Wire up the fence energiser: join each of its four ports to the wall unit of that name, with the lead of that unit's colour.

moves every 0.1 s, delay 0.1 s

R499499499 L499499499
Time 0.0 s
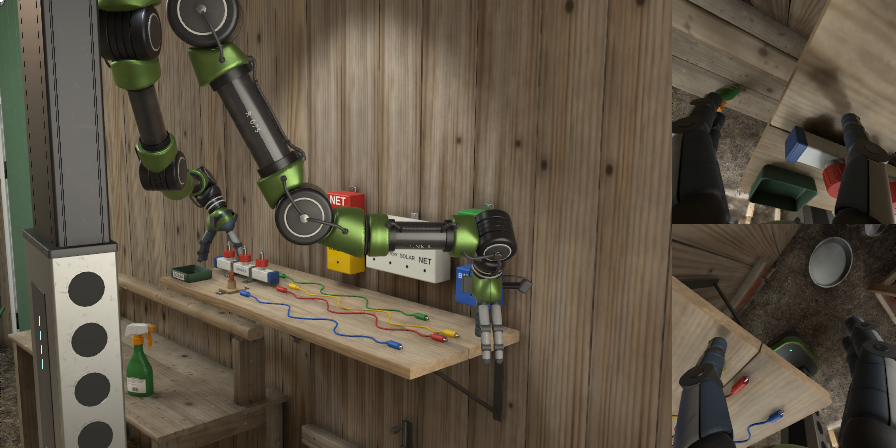C510 R571617606501600502498502400126t500425646i512574647m488574647e484550583 L415617801501600501587500451126t500575645i512426647m488426647e391544725

R499497499 L499496499
R499492499e501491500 L499491499e501491501
R499486499e502485500 L500486499e501485501
R500485499e502483500 L500485499e501483502
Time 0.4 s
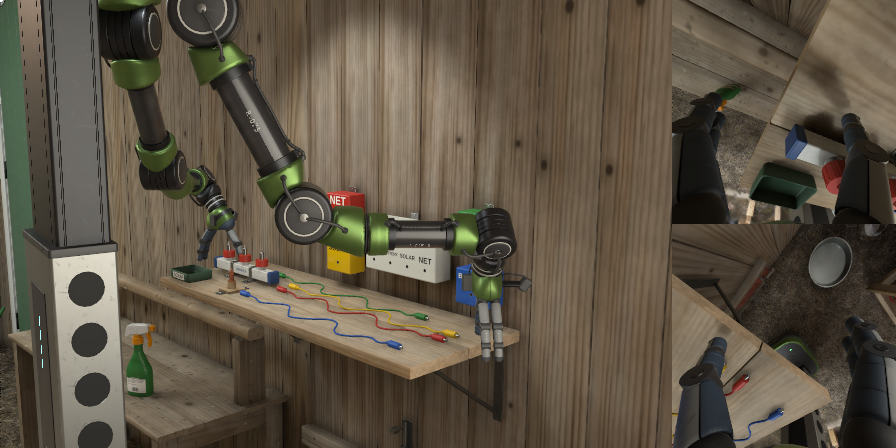C510 R571616606501600502498502400126t500425646i512574647m488574647e484549583 L415615801501600501587500451126t500575645i512426647m488426647e391544725

Re502489500 Le501489501
hold
hold
hold
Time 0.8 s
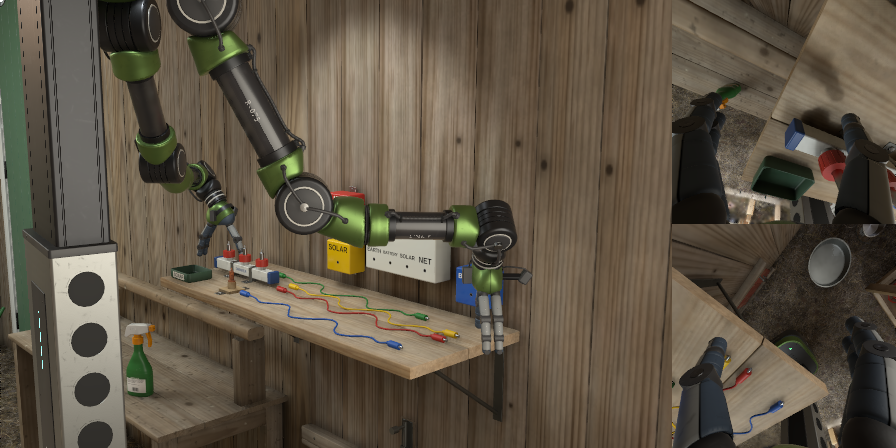C510 R571613606501600502498502400126t500425646i512574647m488574647e484545583 L415613801501600501587500451126t500575645i512426647m488426647e391539725

hold
R499499499
hold
hold
L499499499
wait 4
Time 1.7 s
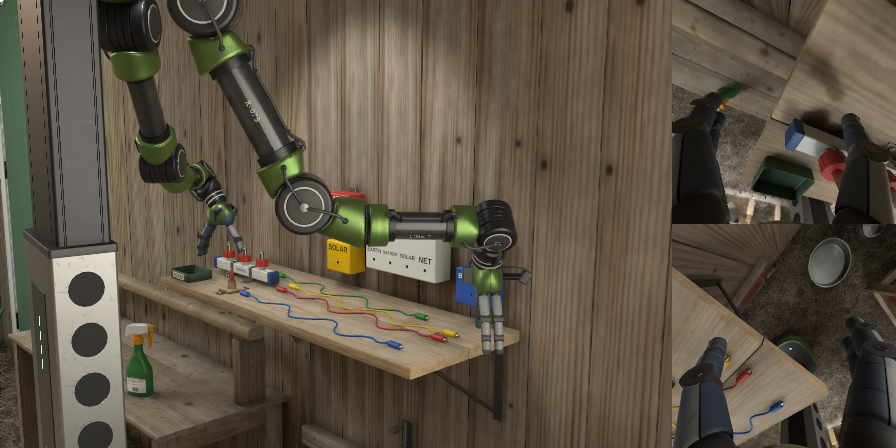C510 R571613606501600502498502400126t500425646i512574647m488574647e484545583 L415613801501600501587500451126t500575645i512426647m488426647e391539725

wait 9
R496496500499496500500t500505500i500495500m500495500 L504491495503503503500t500495500i500505500m500505500
R492492501497490500500t500512500i500488500m500488500 L509482491505506506500t500488500i500512500m500512500
R486488503494483500500t500511500i500489500m500489500 L517471484509510511500t500488500i500512500m500512500
R482486505492478500500t500511499i500490499m500490499 L523463478512513514500t500489500i500511500m500511500
R479484507490475500500t500511499i500490499m500490499 L529458472515516516500t500489500i500511500m500511500
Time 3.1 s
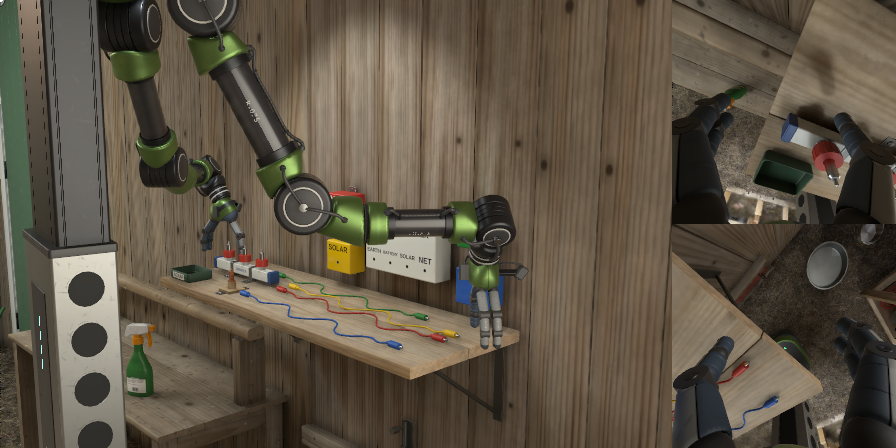C510 R569611607502600498508498400110t500435646i512563647m488563647e484545583 L417608799495600506584508446111t500565646i512437647m488437647e393542720

R479484508489473499500t500511500i500489500m500489500 L532456468516517516500t500489500i500511500m500511500
R478484509488472498500t500512500i500488500m500488500 L534458464517518516500t500489500i500511500m500511500
R478485510488472497500t500513496i500487496m500487496 L536460461518519515500t500489498i500511497m500511497
R479486510487472495500t500512492i500488492m500488492 L538466456517520514500t500489494i500511493m500511493
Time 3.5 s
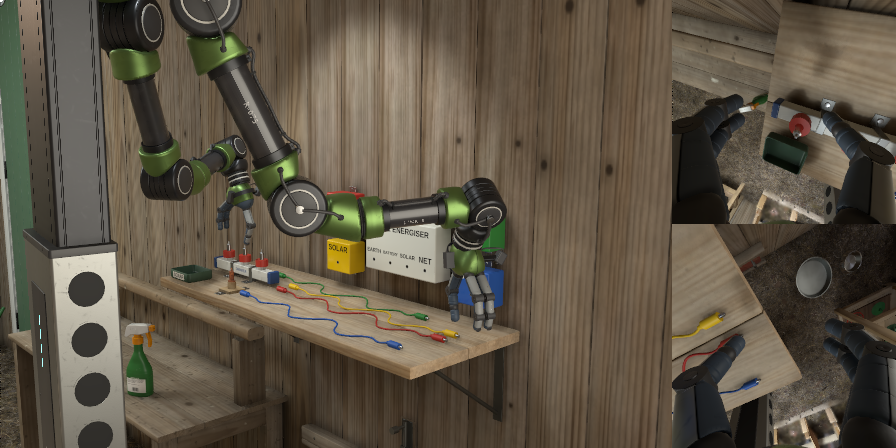C510 R563606609504599488534488407088t500447645i512552647m488552647e480547586 L426595791481595525571531436088t500553646i512448647m488448647e398548705

R480487510486473493500t500513485i500487485m500487485 L539473452516520513500t500488488i500513487m500513487
R481488511487473491500t500512488i500488488m500488488 L537483452513523511500t500488486i500512487m500512487
R481489511487474490500t500511492i500489492m500489492 L533491454510526508500t500489490i500511491m500511491
R482490512488474489500t500511497i500490497m500490497 L528497459507529506500t500489495i500510496m500510496
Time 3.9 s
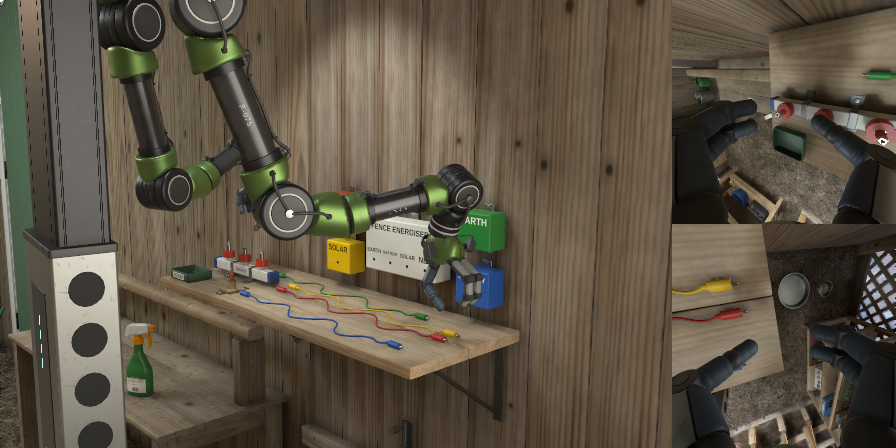C510 R556601613519595475564468430049t500466632i512532633m488532633e473549589 L441583774475582552544557430052t500536635i512467635m488467635e398552691

R482491512489474488500t500506499i500494499m500494499 L524501462505530504500t500490498i500509499m500509499
R482491513491473488500t500505500i500495500m500495500 L520504466503531504500t500494499i500506499m500506499
R483492513492473488500t500505500i500495500m500495500 L518506468502531503500t500494500i500505500m500505500
R483492513494472489500t500502499i500499500m500499500 L517507471502532503500t500497498i500502499m500502499
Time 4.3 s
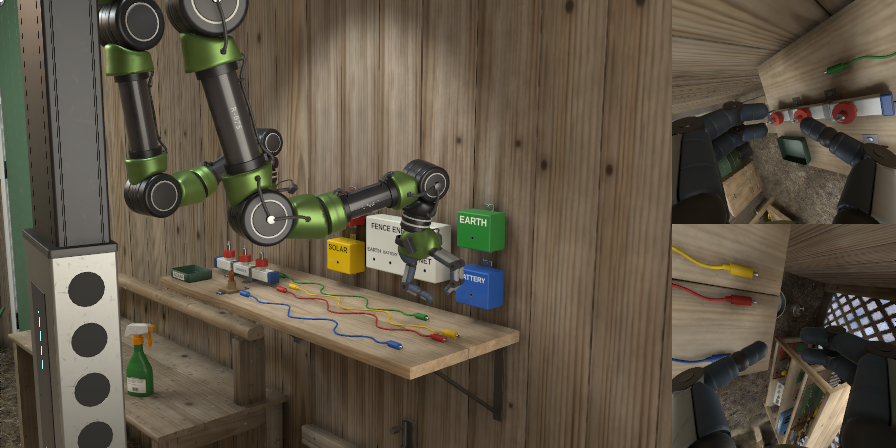C510 R551598617538588472575453454032t500475630i512524630m488524630e463552589 L450582762489577563518564425031t500525630i512476631m488476631e393553681

R484493514495472490500t500510495i500493497m500493497 L516507472501532502500t500490495i500507497m500507497
R485493514497471491500t500503499i500498500m500498500 L515507473501532502500t500497499i500502499m500502499
R486494515498471492500t500508497i500494498m500494498 L514508473501531502500t500493497i500505498m500505498
R486495515499470494500t500497503i500501502m500501502 L514508474501531503500t500504503i500499502m500499502
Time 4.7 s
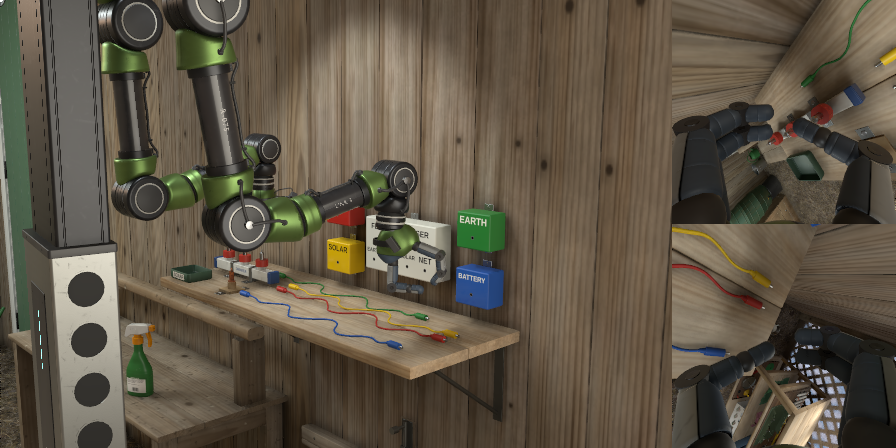C510 R545595623559579484578439488018t500483627i512518629m488518629e453553586 L457585751513575564483566427017t500517627i512482629m488482629e388554676

R487495516499470496500 L514509475501532503500
R488496516499470497500 L514509476501532503500
R489497517499470498500i500501500m500501500 L513509477501531502500
R490498517499472499500t500499500 L512508479501529502500i500499500m500499500
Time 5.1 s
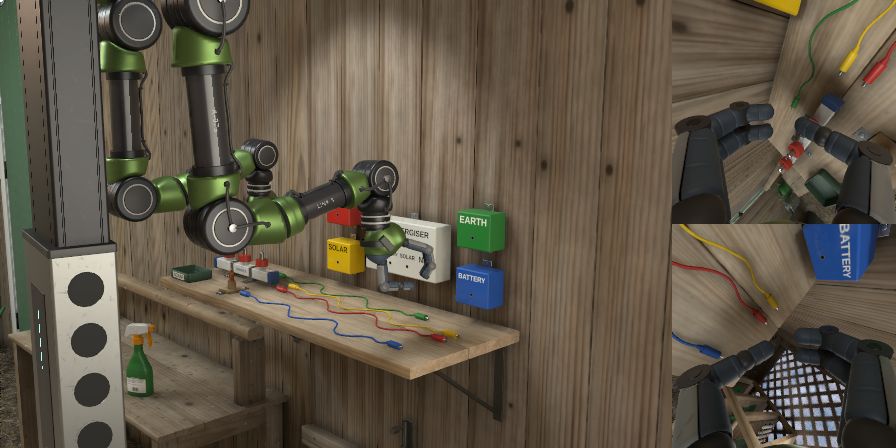C510 R541593629566575506574435517020t500481629i512519631m488519631e446554582 L463588742534575556454566440021t500520629i512482631m488482631e383554672

R492498516498475500500 L510508481501527502500
R493498513498479501500 L508507484501523502500
R495498510498483501500 L506505487501518502500
R496499507499488501500 L504503491501512501500
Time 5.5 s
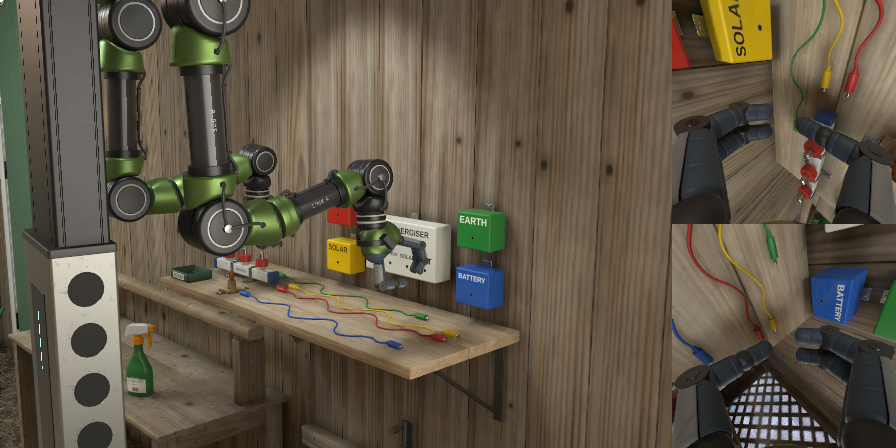C510 R538592635561575524564435540022t500480630i512519630m488519630e445554581 L467591735549576543436565459022t500520630i512481631m488481631e381554671

R498499504500493501500 L502502494500508500500
R498500502500497500500 L501501497500504500500
R499499500500499500500
hold
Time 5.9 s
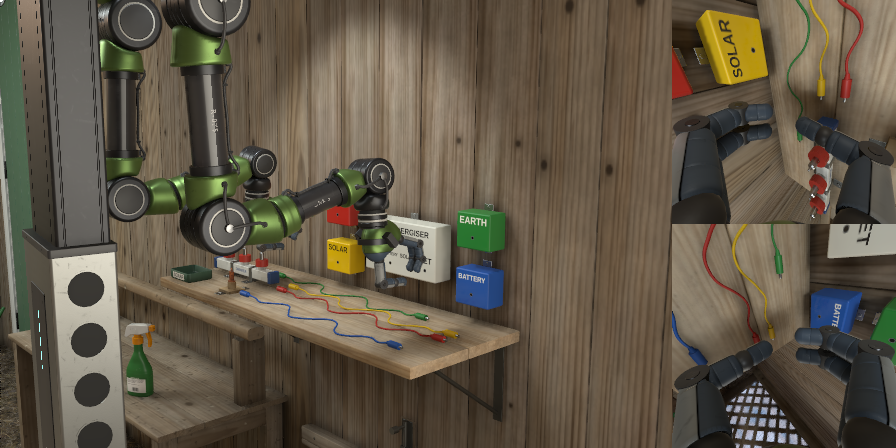C510 R538592637557576530560436548022t500480630i512519630m488519630e445554581 L468592732553576537431564468022t500520630i512481631m488481631e380554670

hold
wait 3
L498499499
R498499499
hold
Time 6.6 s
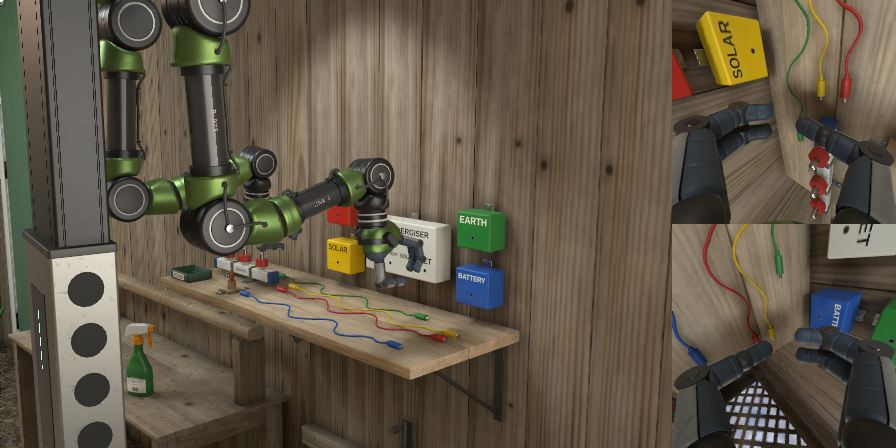C510 R538592637557576530560436548022t500480630i512519630m488519630e446554581 L469592732553576537430564468022t500520630i512481631m488481631e380554671

L499499499
hold
hold
B499496503
B496485510
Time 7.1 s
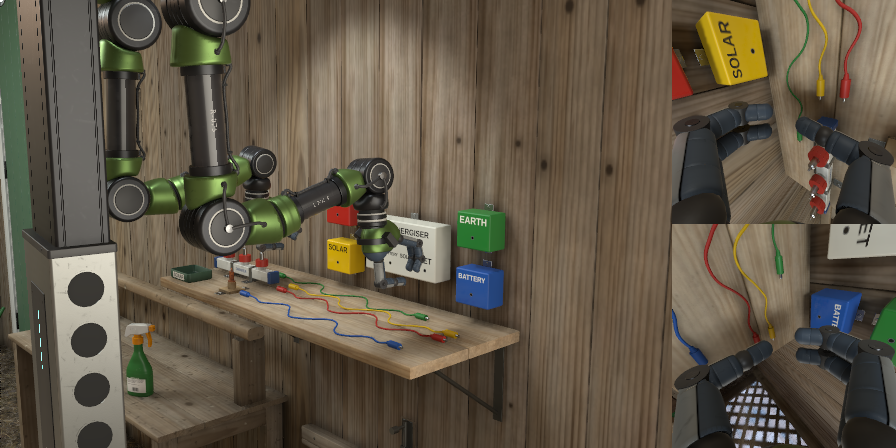C510 R537592637557576530560436548022t500480630i512519630m488519630e445554581 L468592732553576537430564468022t500520630i512481631m488481631e380554670

B492470521
B489456530
B488447535
B488445536
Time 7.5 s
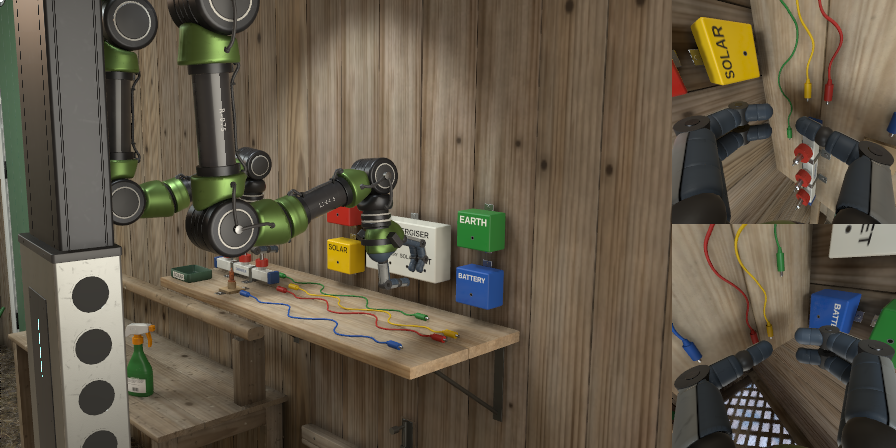C510 R539592634555576533557436552022t500480630i512519630m488519630e450554573 L464593725551576540433564463022t500520630i512481631m488481631e380554659

R501500498 B488450533
B491461527
B494477517
L496502507
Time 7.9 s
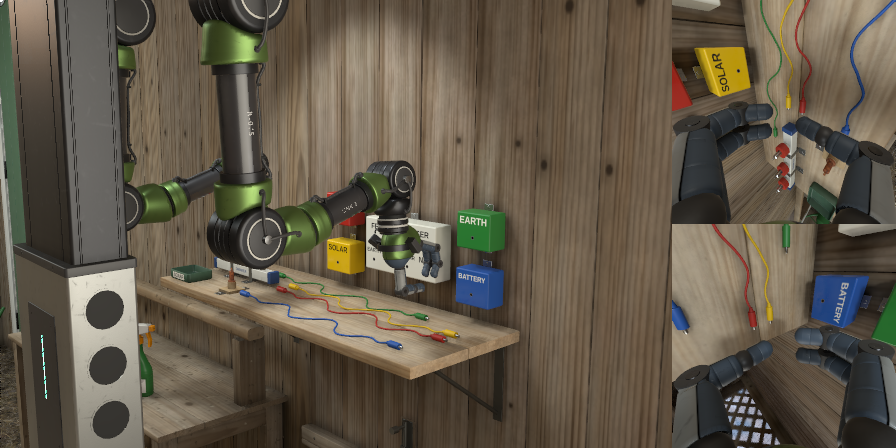C510 R545592625552576539552436556022t500480630i512519630m488519630e461554559 L463591708546576546436564458022t500520630i512481631m488481631e384554637

hold
hold
hold
hold
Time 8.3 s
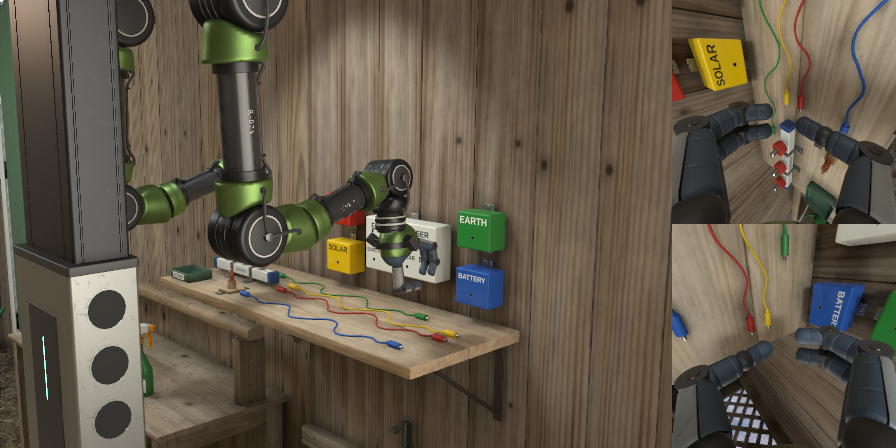C510 R544592629552576539552436557022t500480630i512519630m488519630e463554558 L461593712546576545436564457022t500520630i512481631m488481631e384554635

hold
hold
hold
hold
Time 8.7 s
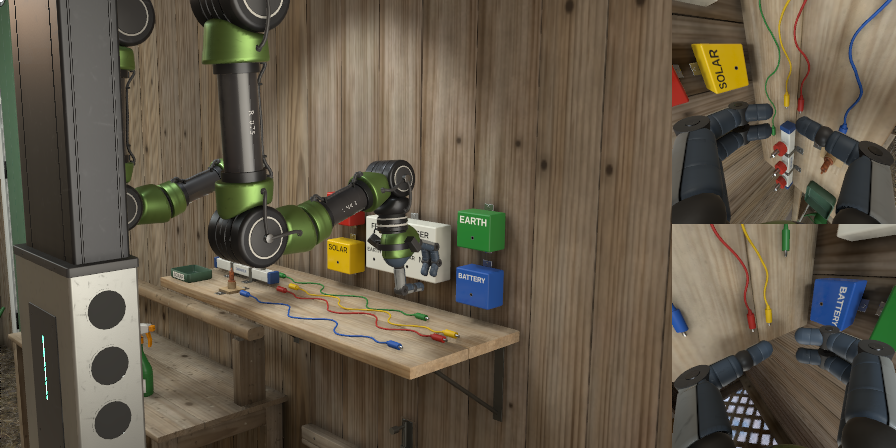C510 R545592626552576539552436556022t500480630i512519630m488519630e462554557 L462592710546576545436564458022t500520630i512481631m488481631e384554635

hold
hold
hold
R498498507499501501500
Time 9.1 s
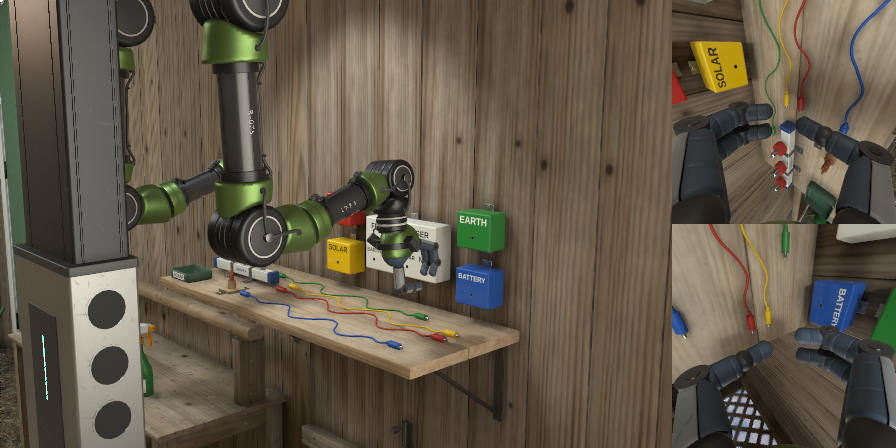C510 R544592627552576539552436557022t500480630i512519630m488519630e462554558 L461592710546576545436564457022t500520630i512481631m488481631e384554635

R496499518498502502500
R496508536497503503500
R496520549496504504500
R497529560495504505500
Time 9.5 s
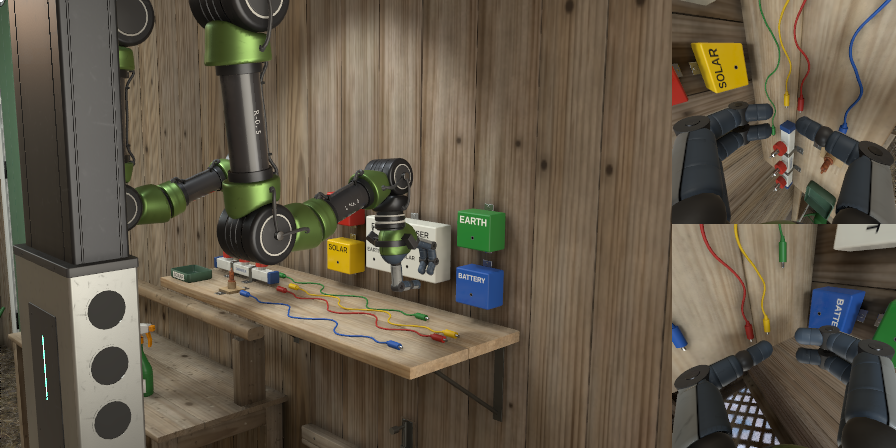C510 R544594635551578535555439557022t500480630i512519630m488519630e466554561 L462592710546576545436564457022t500520630i512481631m488481631e384554635

R497533565495505505500
R497535562495505505500
R499535554495504506500
R501532540495503506500
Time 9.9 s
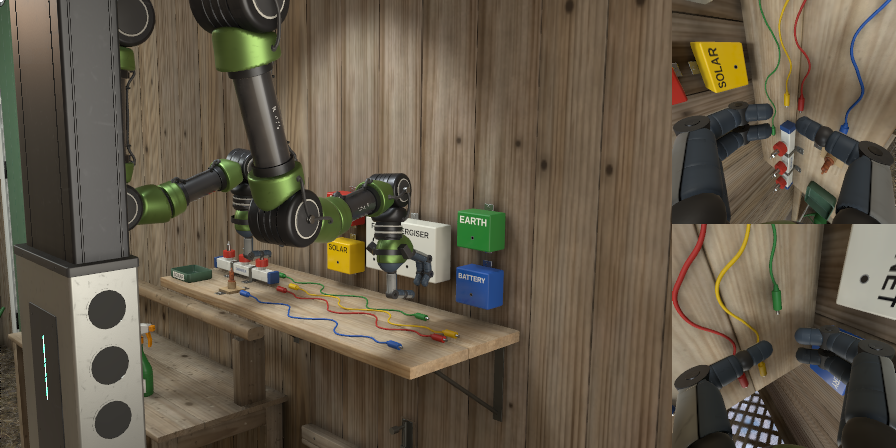C510 R543606657548583527562446557022t500480630i512519630m488519630e477550578 L462592710546576545436564457022t500520630i512481631m488481631e384554635

R504528527495502506500
R503521515496502505500
R503515507
R502508502
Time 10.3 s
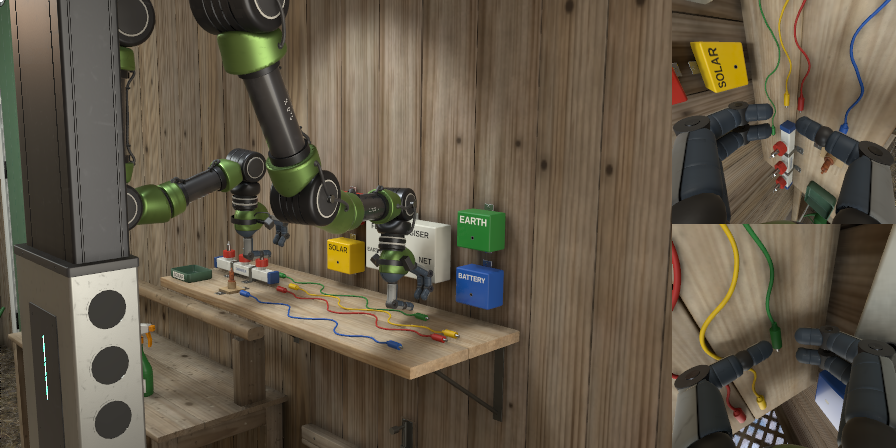C510 R544615666543588520567453558022t500480630i512519630m488519630e485544593 L461592710546576545436564457022t500520630i512481631m488481631e384554635

R501504500500500501500
hold
hold
hold
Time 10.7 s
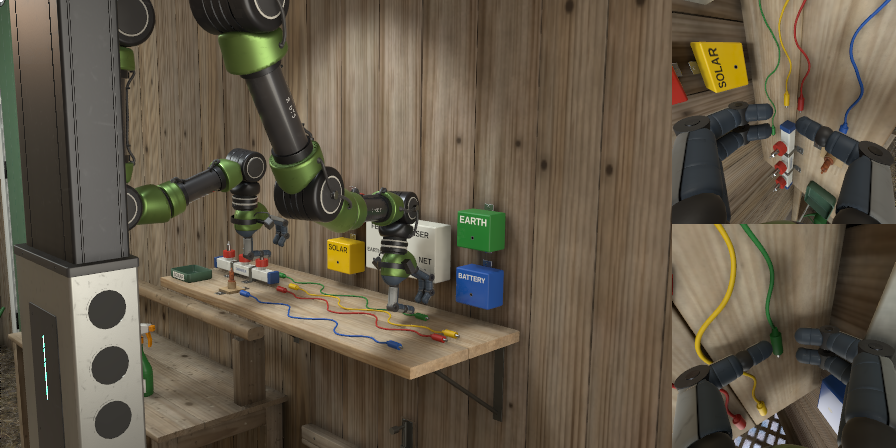C510 R545617667542588520567454558022t500480630i512519630m488519630e486542595 L461592710546576545436564457022t500520630i512481631m488481631e384554635

R502505497499501502500t500502499i500499500m500499500
R503511496499501504500t500508496i500495498m500495498
R504513496499501504500t500503499i500498500m500498500
R502512498499500503500t500508496i500494497m500494497
R501510499500500503500t500500501i500499500m500499500
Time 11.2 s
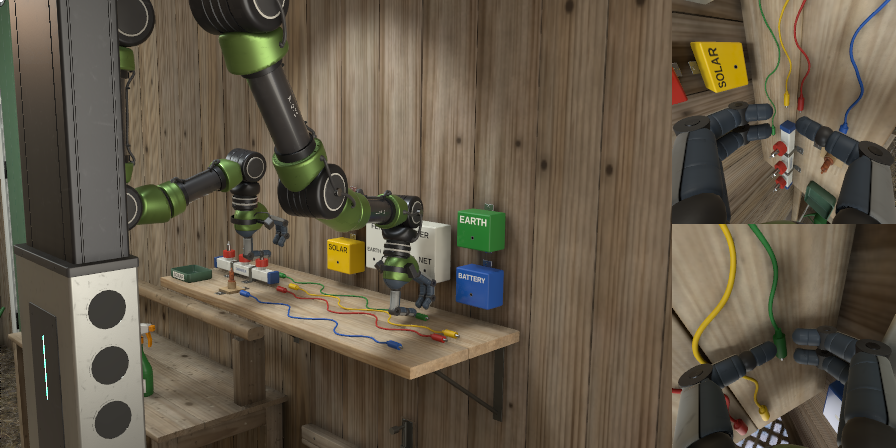C510 R546620666539590519570457558014t500485627i512516630m488516630e489541596 L461592710546576545436564457022t500520630i512481631m488481631e384554635

R500510499500499505500t500497502i500501501m500501501
R500510499500499505500m500502502
R499510499500499505500t500495503
R499510499500499503500t500494505
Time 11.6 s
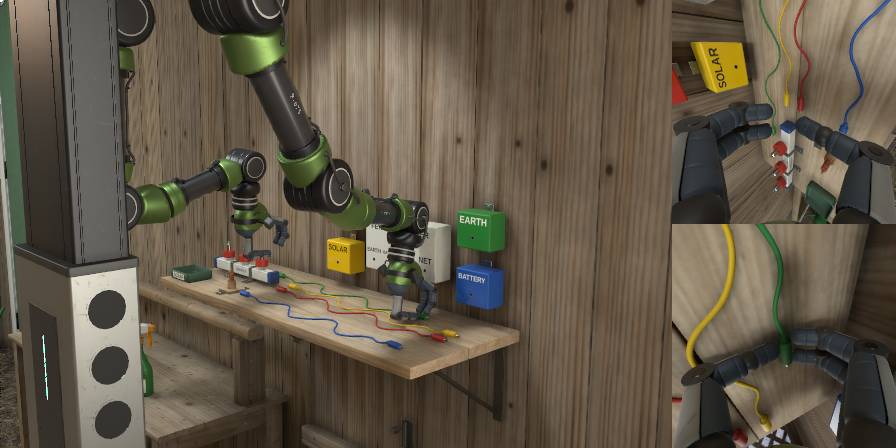C510 R546623666535592519571461558011t500487626i512515630m488515630e491539599 L461592710546576545436564457022t500520630i512481631m488481631e384554635

Rt500492507
Rt500491508
Rt500489509
Rt500488509
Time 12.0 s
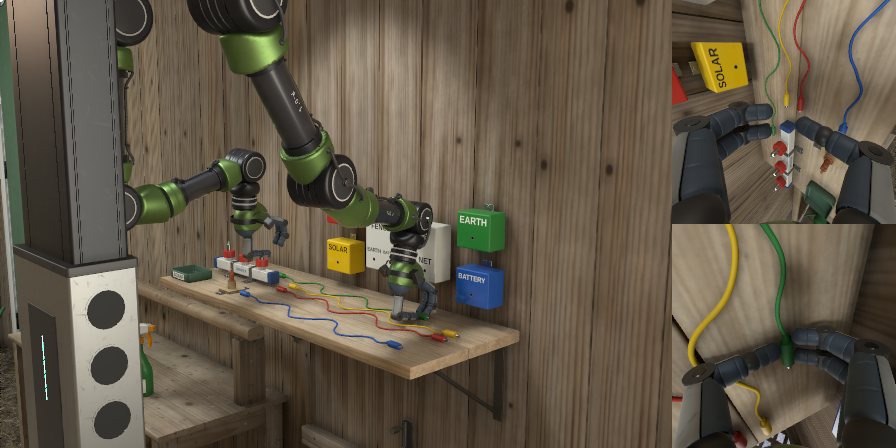C510 R546623666532593519572463559010t500489625i512516630m488516630e493537600 L461592710547576545436564457022t500520630i512481631m488481631e384554635

Rt500495507i500496500
Rt500499505
Ri500495500
Rt500498503i500498499m500497499
Rt500506498i500490495m500488495
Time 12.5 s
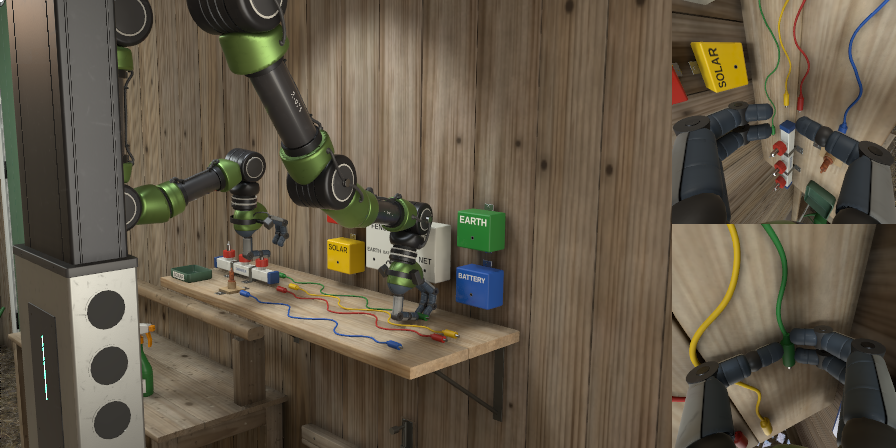C510 R546624666532593519572463559007t500491625i512514631m488517631e493537600 L461592710547576545436564457022t500520630i512481631m488481631e384554635

Rt500513491i500484490m500482490
Rt500515489i500482489m500481489
Rt500513491
Rt500512493
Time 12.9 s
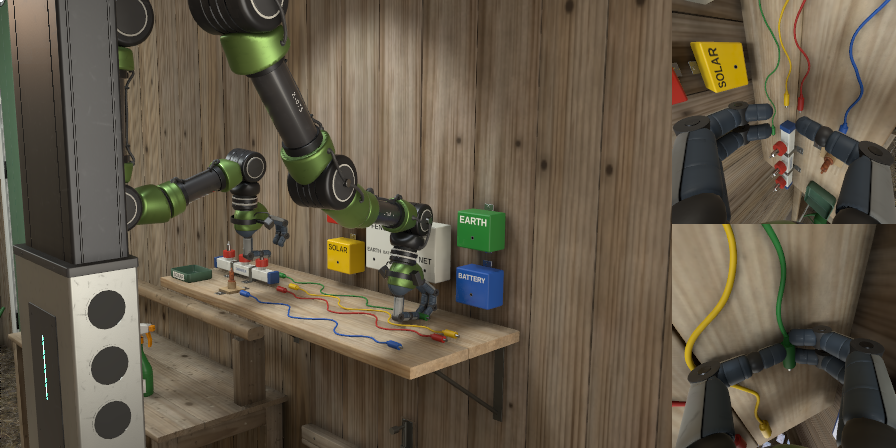C510 R546624666532593519572463559003t500494622i512513629m488516630e493537600 L461592710546576545436564457022t500520630i512481631m488481631e384554635

hold
hold
R498499494 L502502507499499501500
R498493489499499500500 L503505516498499503500
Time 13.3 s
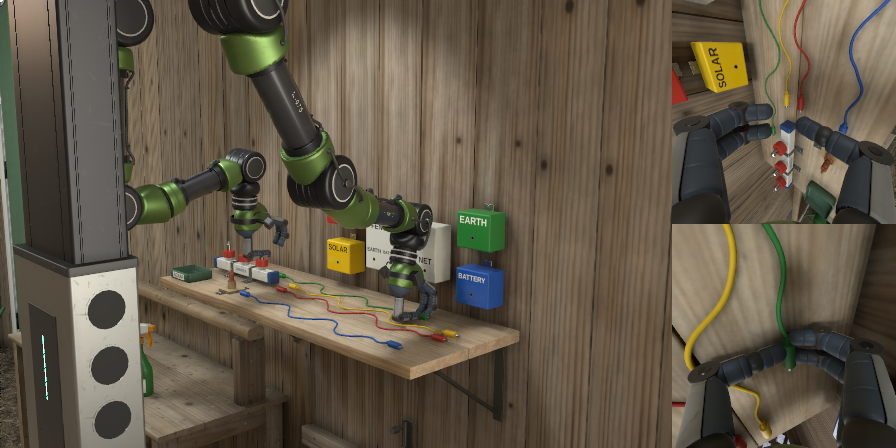C510 R546624666532593520572462559003t500494622i512512629m488516630e493538600 L461592710546576545436564457022t500520630i512481631m488481631e384554635

R497486481499498499500 L506508528497498505500
R498478475500497498500 L507509535496498506500
R499478466500495498500t500514491m500481490 L508510542495497507500
R502480460499494497500 L509510546494497508500
